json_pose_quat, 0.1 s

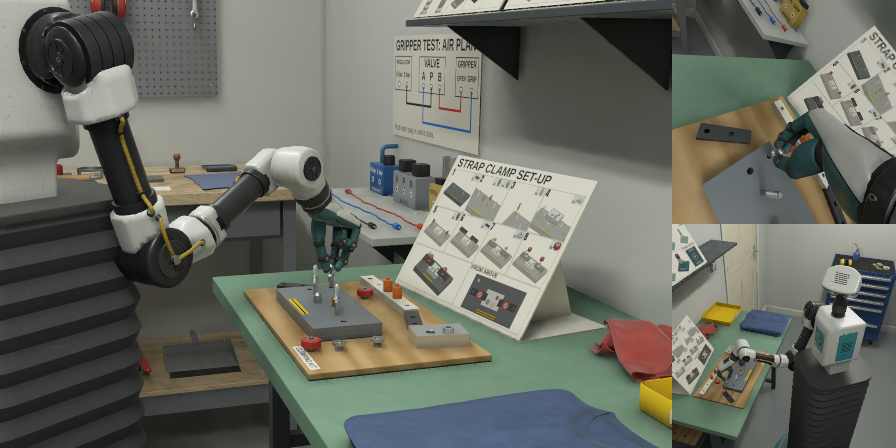R 497 -242 82, 0 0 -100, 100 -8 0, 6, tips 15 35 124, 24 56 126, 6 56 125, -10 42 56, -22 42 51. Base. Camera -791 -1254 481, 77 60 -19, 61 -79 0
{"arm": {"position": [0.497, -0.242, 0.082], "rotation": [0.002, -0.736, -0.677, 0.001], "gripper": 0.006, "thumb": [0.015, 0.035, 0.124], "index": [0.024, 0.056, 0.126], "middle": [0.006, 0.056, 0.125], "ring": [-0.010, 0.042, 0.056], "little": [-0.022, 0.042, 0.051]}, "base": [0.000, 0.000, 0.000]}

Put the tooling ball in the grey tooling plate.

{"arm": {"position": [0.496, -0.243, 0.078], "gripper": 0.000, "thumb": [0.016, 0.042, 0.122], "index": [0.023, 0.051, 0.124], "middle": [0.006, 0.054, 0.124], "ring": [-0.010, 0.043, 0.057], "little": [-0.021, 0.042, 0.051]}}
